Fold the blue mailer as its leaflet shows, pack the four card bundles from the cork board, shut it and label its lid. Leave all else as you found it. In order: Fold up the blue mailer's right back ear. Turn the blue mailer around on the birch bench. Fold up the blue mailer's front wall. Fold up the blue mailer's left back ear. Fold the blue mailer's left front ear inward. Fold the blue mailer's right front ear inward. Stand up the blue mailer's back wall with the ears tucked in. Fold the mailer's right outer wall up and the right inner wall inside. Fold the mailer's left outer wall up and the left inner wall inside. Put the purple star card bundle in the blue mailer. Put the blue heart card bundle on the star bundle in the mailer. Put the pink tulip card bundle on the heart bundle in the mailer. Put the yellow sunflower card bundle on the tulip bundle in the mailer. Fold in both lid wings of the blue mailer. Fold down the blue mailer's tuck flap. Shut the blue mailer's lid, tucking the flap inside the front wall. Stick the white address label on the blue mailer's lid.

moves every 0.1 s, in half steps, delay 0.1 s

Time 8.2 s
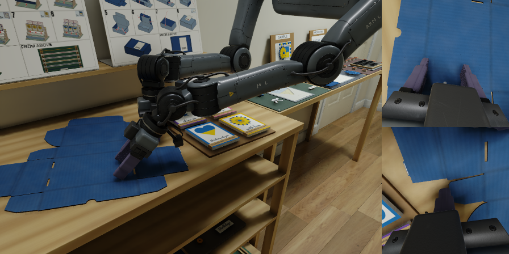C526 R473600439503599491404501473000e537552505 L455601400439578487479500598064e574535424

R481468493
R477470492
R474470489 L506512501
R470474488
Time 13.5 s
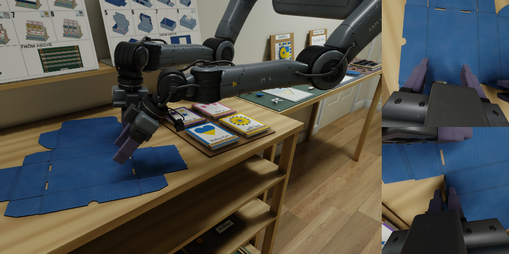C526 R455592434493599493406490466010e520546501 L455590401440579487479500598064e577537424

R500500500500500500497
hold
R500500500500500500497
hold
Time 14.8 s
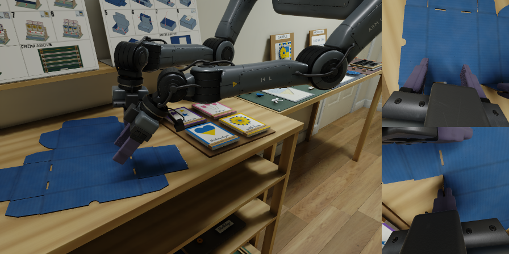C526 R455592434493599493406490466002e520546501 L455590401440579487479500598064e577537424

hold
hold
hold
R498500500
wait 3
L523474494502496498500
R500500498500498500500 L551452489503492496500
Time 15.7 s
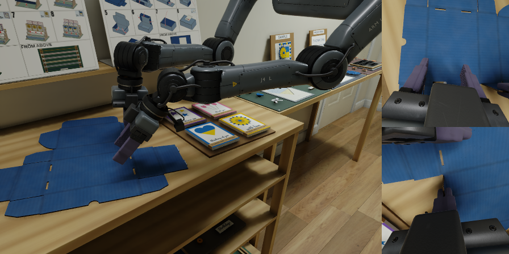C526 R454592434493599493406491466002e520546501 L455590401440579487479500598064e577537424

R497498495502492500500 L577466481503488496500
R489496492502482502500 L591486478505486497500
R483496491502472502500 L600494477507484495500
R480498488502468502500 L602496478505484495500
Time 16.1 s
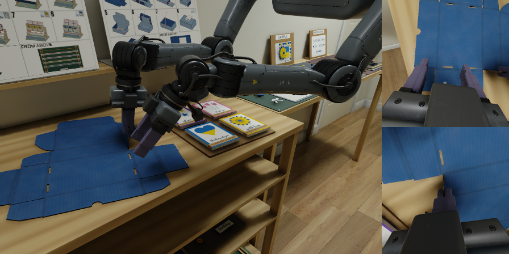C526 R453592433493599493409490460002e519544500 L471582397443580484471498596064e590547425

R478498488504466503500 L600496475505484495500
R478498488504464503500 L600496475505484493500
R478500486502464502500 L600496477505484493500
R478500486502466502500 L602494478507482495500
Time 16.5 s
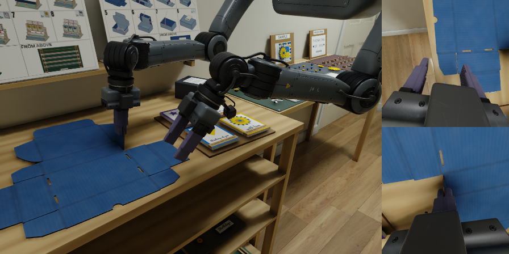C526 R449591430493599493423490437002e513540498 L493581391448583481459495591064e606554427

R480500486503466505500 L602496478507482495500
R480500486503466505500 L600496477505484495500
R480500486504466503500 L600496475505484493500
R482498485504466503500 L602496478505484493500
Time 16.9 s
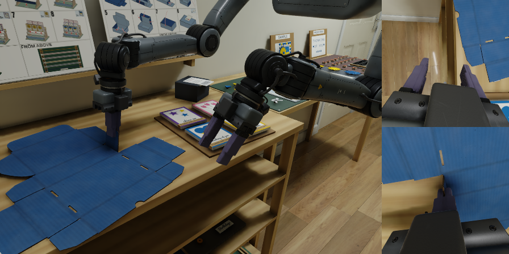C526 R444592427493599493443490419002e506534496 L515580386454586479448493585064e620558432

R483498483503466505500 L602494478505484495500
R485500481501464504500 L593496480505484495500
R487500481502464502500 L557498488
R487500481504466503500
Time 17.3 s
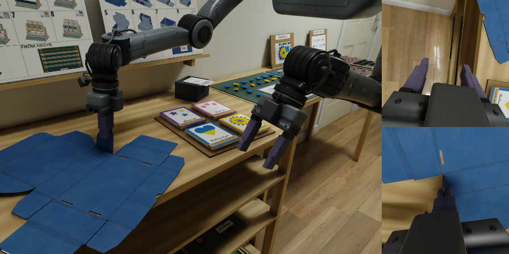C526 R440591423493599493467491406002e499526493 L537578381460589477438492578064e631559440

R489500480503466505500 L500500498
R492500478501466504500
R496500479501464506500
R498500479499466508500
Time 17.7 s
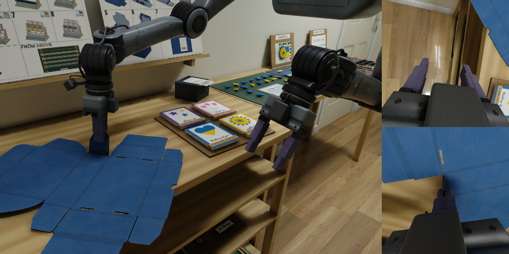C526 R438591419493599492494492401002e495517488 L539578381461589477437492577064e632559442

R500500478499466508500
R502502476499466508500
R505502474499466508500
R509502475498464510500
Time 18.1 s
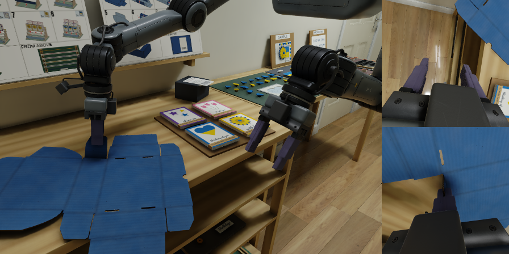C526 R438591414490599490521492403003e494512485 L539578381461589477437492577064e632559441

R513502474501464508500
R517502473501466508500
R521502471501466506500
R523504476501466506500
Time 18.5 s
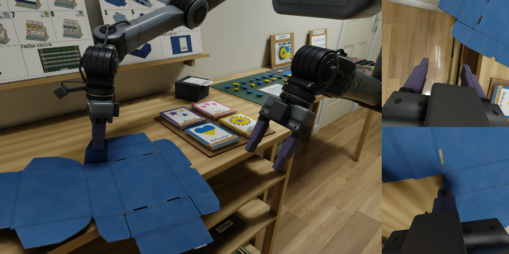C526 R440591408488598487547494412002e495510482 L539578381461589477437492577064e632559441

R522506478501472506500
R519508483501478504500
R512508492500488502500
R507508497500496500500
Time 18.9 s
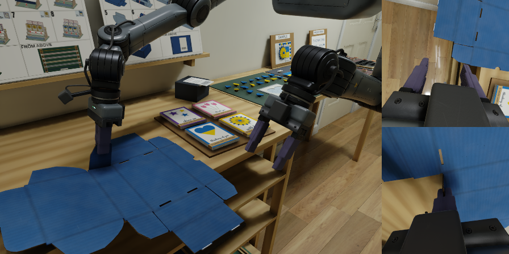C526 R444591403488598486565497424003e497508479 L539578381461589477437492577064e632559441

hold
hold
hold
hold
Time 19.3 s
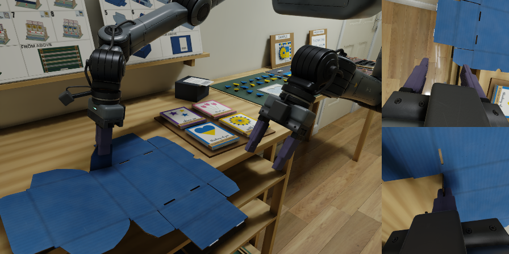C526 R445591403488598486567498426002e497507478 L539578381461589477437492577064e632559441

hold
L504500501
hold
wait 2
R504506503498502500528
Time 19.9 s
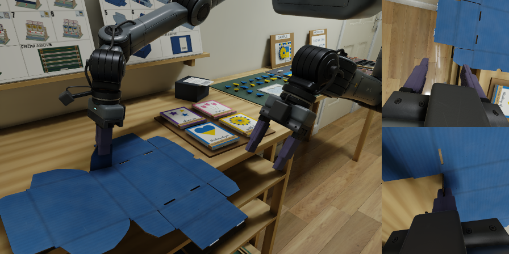C526 R445591403488598486567498426002e497507478 L539578381461589477437492577064e632559442

hold
hold
hold
hold
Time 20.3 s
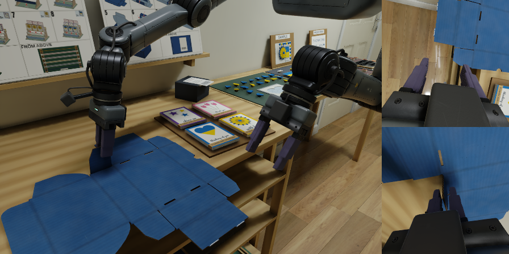C526 R445592403488598486567497425025e497508479 L539578381461589477437492577064e632559442

R498498498500500500500
R502480500500500500540e496512511 L497504506500498500495
R507444507500500500540e488524530 L491510517498498502500
R506440511496524497530 L488514524495500503500
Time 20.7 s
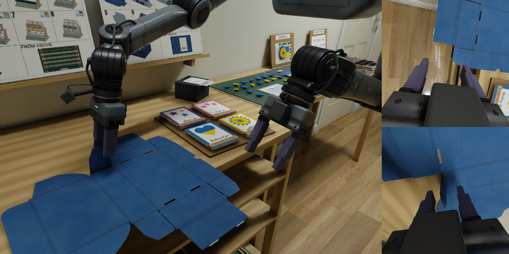C526 R446589403488598485567497426051e497509480 L539579382461589476436492576064e633559441

R503468507492566490500 L487516528493500503495
R502494502489596484500 L489516526493498503500
R500500498487604483500 L490514525495498503495
R500500500489604484500 L485514526495500503500
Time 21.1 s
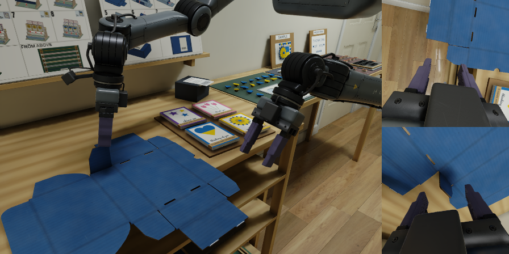C526 R446582404488598485518487403074e497516484 L536582387459587471436495576049e642557430

R500500502489604484500 L485514528495500505495
R500500500486604485500 L487514526495498505500
R500502498486604485500 L487514526495498503495
R509502496491586484500 L487514526495500503500
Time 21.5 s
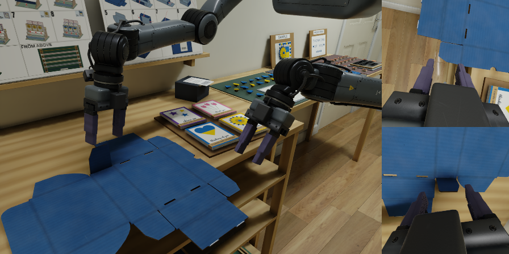C526 R447582404488598485441481422074e503522485 L533585394457584468435496576039e646554417

R527498487492554486500 L487514526495500503495
R538498480490532486500 L487514526495498503500
R542502481490526486500 L487516526495498503495
R538498478492526486500 L487516528495500503500
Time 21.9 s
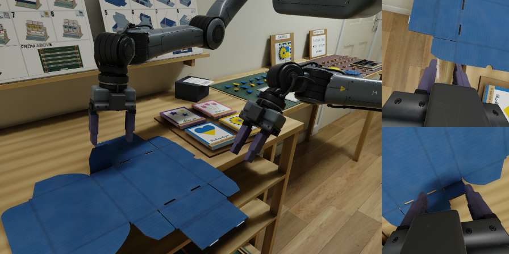C526 R453582401493598482413485453074e509527483 L530589399455582464434497575029e643549402

R540500479492526486500 L487514528495500503495
R540500479492526486500 L487514526493498503500
R542502479491526484500 L489516526493498503495
R538512478490526486500 L490518523
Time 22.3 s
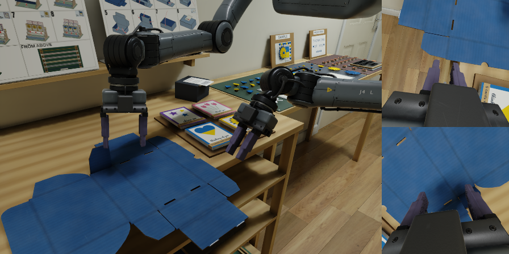C526 R462582397500597477404493473074e516530481 L528592405453578459433499575019e634544392

R536532482492524488500 L490522523498500502495e465494490
R526556488496516491500 L494528519498500502500e471496493
R511576494 L497530508498500502496e491504506
R500564498498502500500 L499524504
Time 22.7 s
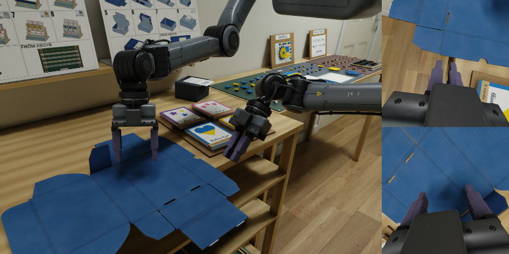C526 R468591393504596471401500488074e521533480 L526597409452577457433500574010e626542389

R500532502 L500512502500500500497
hold
L500498498500500500497
hold
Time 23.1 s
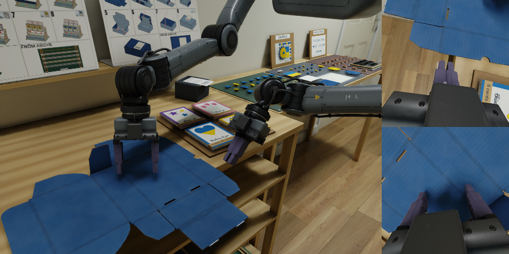C526 R468598393503596471401500488074e520532481 L526600409452576457433500574000e626543390

R500508500 L497512495
R500520500 L486530487
R500526502 L480542484500502498500
R499526508 L479542482
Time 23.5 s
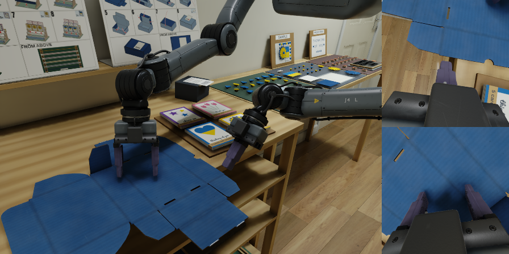C526 R468601393503596471401500488074e519531480 L524604407452577457433500574000e627545393

R498520510 L484530485
L493514493
R501516508502500500500 L496486501
L495454503
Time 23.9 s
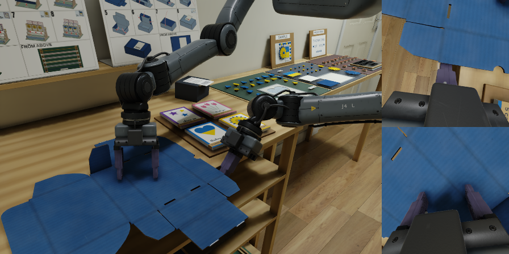C526 R468602393504595470401500488074e519532481 L521609404453577457434500575000e627548397

L480440509505500497500
L454444520510500492500
L431450524510500490500
R503518509 L424454515510500490500
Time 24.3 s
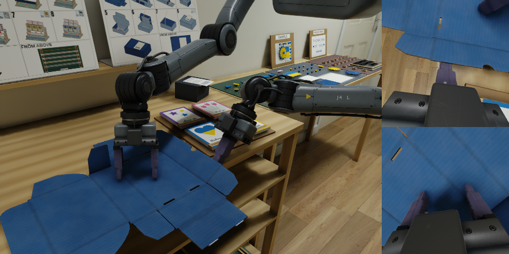C526 R468602393503595470401500488074e519531481 L515598407457581461433500575000e624548399

L427462497508500491500
L434472480505502493500
L439484465505502497500
L447502458504500499500
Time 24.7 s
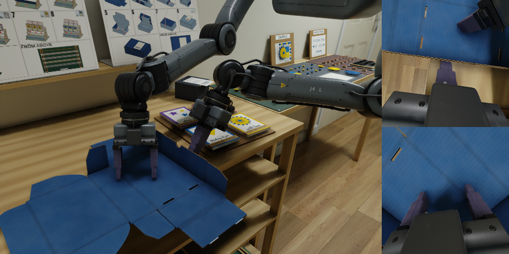C526 R468602393503595470401500488074e519531481 L500591406462586466434501575000e611551410

L454520459
L462530465
L476526477
hold
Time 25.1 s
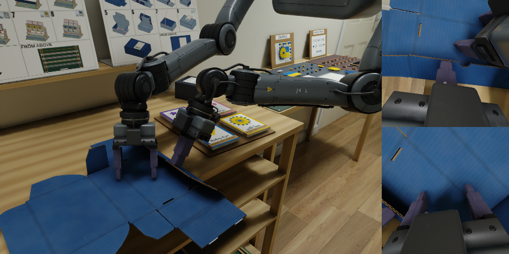C526 R467602393503595470401500488073e519531481 L491595398463587467434500575000e602550415

L508498503
L534474524
L562462540500500498500
L578466542
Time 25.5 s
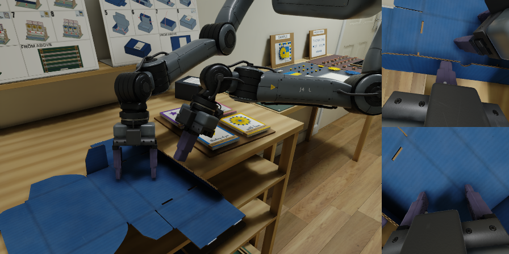C526 R467602393503595470401500488073e519531481 L495591401462587467434500575000e604550414

L566470516504502499500
L543472477508504499500
L518482442510506502500
L502506423509510506500
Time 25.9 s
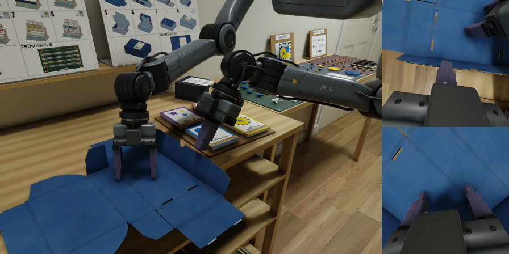C526 R467602393503595470401500488073e519531481 L506584400462588471435497576000e615553413

L495524416509512508500
L491526413508510510500
L489524413508510510500
L491526413508510510500
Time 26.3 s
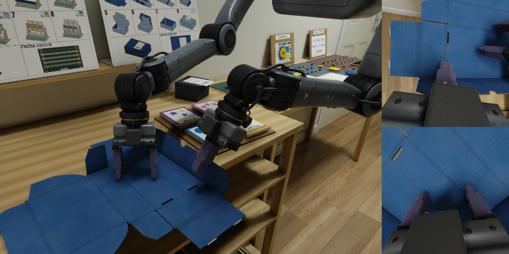C526 R467602393503595470401500488073e519531481 L504589380454587481443487581000e611556429

L491526413508510512500e445480488
L491526413508510512500e445476466
L491524413506510509500e446470450
L489524417508512510500
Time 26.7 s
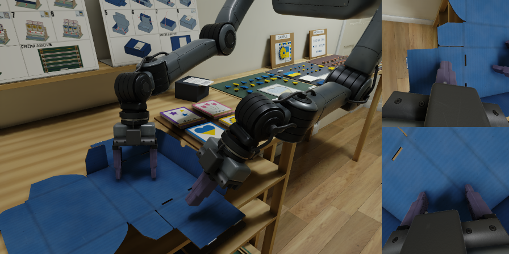C526 R467602393503595470401500488073e519531481 L501595361446584491451477584000e598551427

L493518436507508507500
L499506471
L504504499500500500500
hold
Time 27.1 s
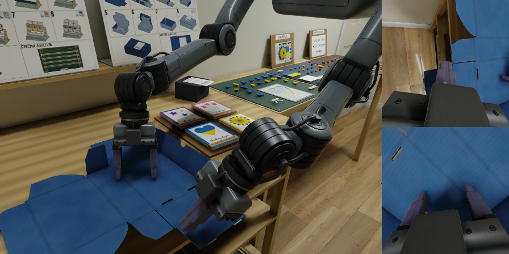C526 R467602393503595470401500488074e519531481 L499597350442582497456472586000e591545416

hold
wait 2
L504504503
hold
hold
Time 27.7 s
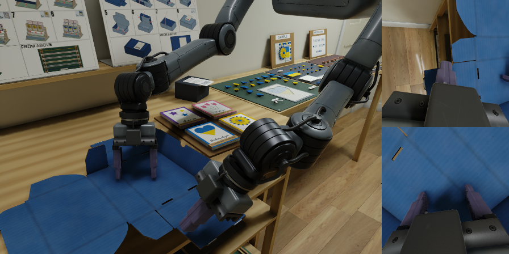C526 R467602393503595470401500488074e519531481 L499598350442582497456472586000e591545417

L504502503
hold
L500504502
L483524503
L467546502500498500500
L461554503500496500500
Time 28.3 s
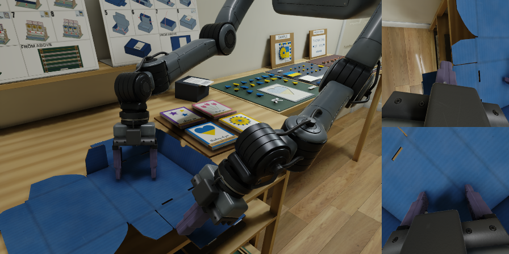C526 R467602393503595470401500488074e519531481 L497601350443582497456472585000e591544415

L463550503
L479532502
L495506503
L499472506494508499500
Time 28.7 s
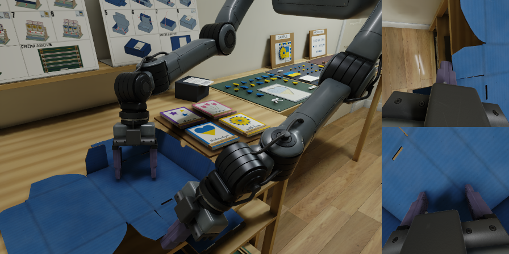C526 R467602393503596471401500488074e519531481 L490609350443582496455472585000e587540409

L496446509488518498500
L489442518487524496500
L483450525485528495500
L476462532482528497500
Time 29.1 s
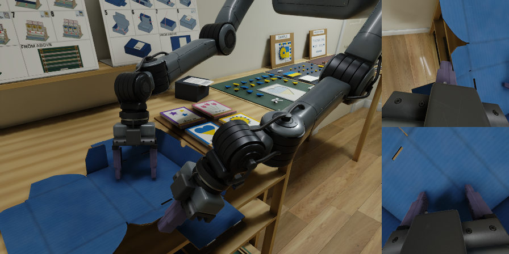C526 R467602393503596471401500488074e519531481 L488598352444583497467481592000e587541410

L473472536482528497500
L471482537483528495500
L469490537481528494500
L466500541483528495500
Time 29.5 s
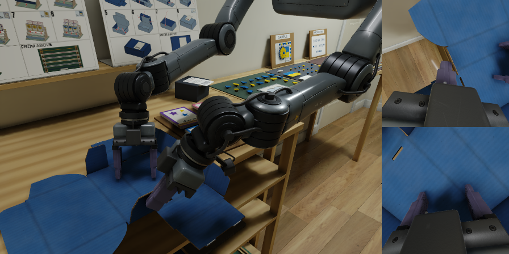C526 R467602393503595471401500488074e519531481 L482592359446584497487496599000e586540410

L466510541483528495500
L471518537482528497500
L476524532482528497500
L481532525483528495500
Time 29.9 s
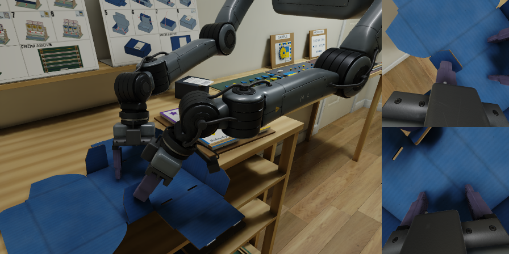C526 R467602393503595470401500488074e519531481 L474595367448585496509510599000e583536409

L486532520485526495500
L494522511490516498500
L504504503
L524470482
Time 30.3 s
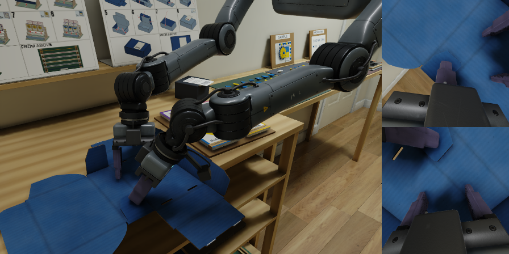C526 R467602393503595470401500488074e519531481 L471600370449586496524519595000e580533407

L539444464
L530458471e520504477
L512488492e510488467
L504500501e505482462
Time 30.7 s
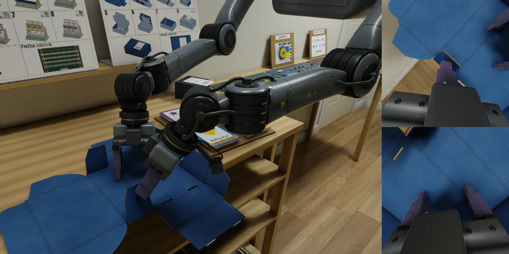C526 R467602393503595470401500488074e519531481 L476591365449586495524519595000e584535404

Le503478462
Le502476464
Le500476465
Le500474467
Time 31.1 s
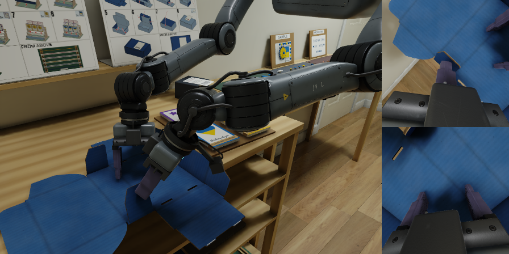C526 R467602393503595470401500488074e519531481 L476591365449586495524519595000e585531396

Le497472469
Le497472471
Le497472473
Le495470473
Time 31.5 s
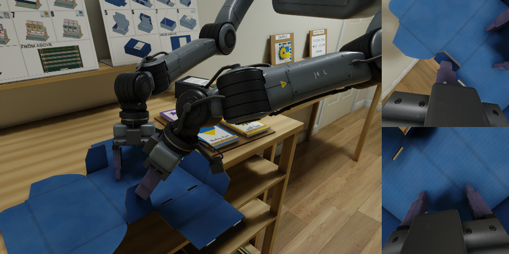C526 R467602393503595470401500488074e519531481 L476591365449586495524519595000e585525389

Le494470477
Le494470479
Le492468478
Le493470481
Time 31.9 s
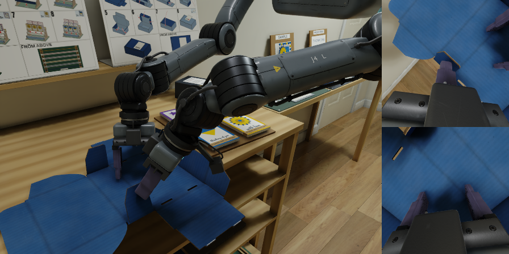C526 R467602393503595470401500488074e519531481 L476591365449586496524519595000e585518384

Le493470484
Le493468484
Le490468486
Le490468488
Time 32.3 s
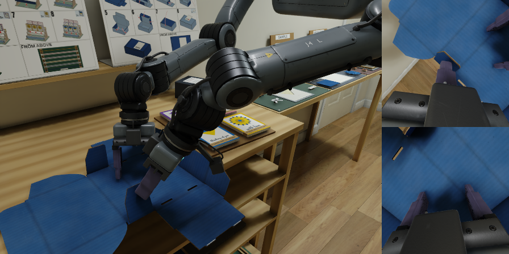C526 R467602393503595470401500488074e519531481 L476591365449586496524519595000e583511380

Le490466490
L504502503e490466490
L504500503500500498540e487466494
L520476491500502498540e513462474
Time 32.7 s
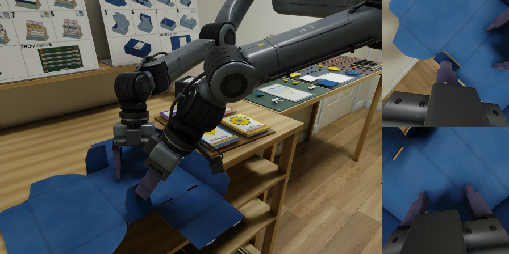C526 R467602393503595470401500488074e519531481 L476591365449586496524519595000e581504377

L542446481498504498540
L569456500496510489540
L582484541493520481540
L590504565490524478540
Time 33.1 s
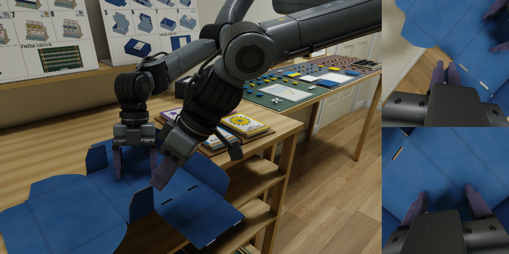C526 R467602393503596471401500488074e519532481 L487583364454589496530520593017e588495369

L594508568490524476540e530478479
L594510568490526476531e519478485
L592508567490526476500e512484490
L594510568490524476500e505488495
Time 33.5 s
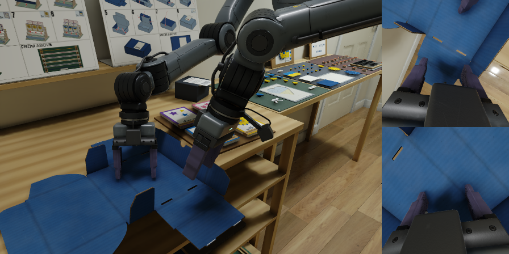C526 R467602393503595471401500488074e519531481 L507584379469595496551520584070e595491364

L592508567490524476500
L592506567490526476500e489484502
L590506565490524476500e483484505
L561504544493516482500
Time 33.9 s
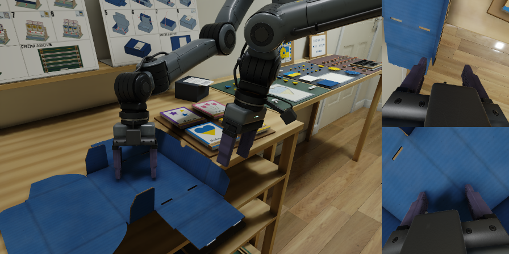C526 R467602393503595470401500488074e519531481 L527585393485599492568516571070e596488363

hold
L504502503
L502502502500502500500
hold
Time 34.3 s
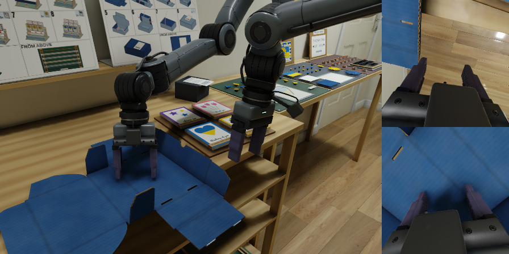C526 R467602393503595470401500488074e519531481 L532586396490599491572514568070e594487364

L504504503
L502536502
L500576500
L496580491500502498500
